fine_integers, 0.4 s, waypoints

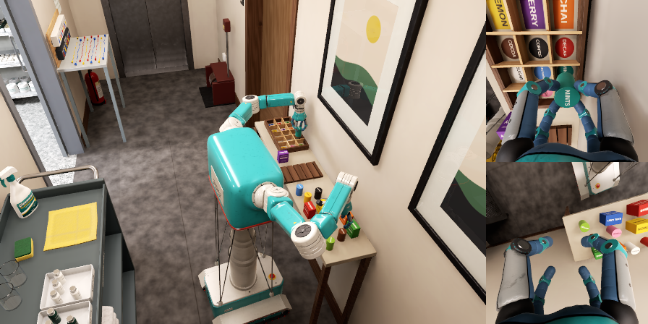R 263 -411 1130, 0 -1 -100, 91 41 0, 59, tips 0 -36 123, 36 0 123, 0 36 123, -36 0 123. L 534 438 967, 6 -2 -100, 78 63 3, 33, tips 0 23 123, 23 0 123, 0 -23 123, -23 0 123. Base. Camera -431 -1201 2276, 26 72 -65, 94 -34 -1
26329,-41079,112957,17042,26319,-39,5946,0,-3644,12287,3638,0,12298,0,3642,12298,-3639,0,12299,53404,43757,96684,13340,27771,139,3301,0,2346,12294,2331,0,12301,0,-2295,12325,-2323,0,12301,0,0,0

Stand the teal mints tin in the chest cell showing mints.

26262,-41083,112969,17140,26229,-31,5988,0,-3584,12238,3673,0,12304,0,3674,12304,-3673,0,12304,53518,43976,96747,13315,27771,199,1835,0,1380,11938,945,0,11774,0,-896,11792,-1013,0,11772,-34,0,0
